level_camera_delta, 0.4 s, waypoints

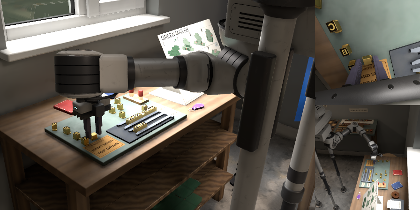R -190 576 971, 0 100 0, 72 0 70, 28. Base. Camera 618, 1 44 90, 100 -3 0

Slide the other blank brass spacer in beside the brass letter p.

R501503500 B500500500
